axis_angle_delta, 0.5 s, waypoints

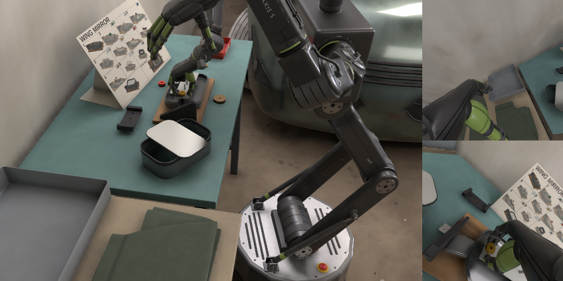R 454 -154 896, -1 -1 -100, 97 -22 -1, 26, tips 15 26 124, 24 67 126, 7 67 125, -10 40 66, -21 39 60. L 459 382 1352, 0 0 -100, -100 0 0, 96, tips 15 12 123, 21 -106 124, 4 -106 125, -13 -107 122, -28 -104 102. Base. Camera 480 1217 1791, -7 -77 -63, -100 9 1

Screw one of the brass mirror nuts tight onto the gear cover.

right position: 0.0 -0.3 -0.1; rotation: 0.01 0.01 1.00 46.2; gripper: 1.7; thumb: 0.0 0.7 0.0; index: 0.0 -0.3 0.0; middle: -0.1 -0.1 0.0; little: 0.0 0.0 0.0
left position: 0.0 -0.1 0.0; rotation: 0.76 -0.65 0.07 0.1
base: 0.0 0.0 0.0
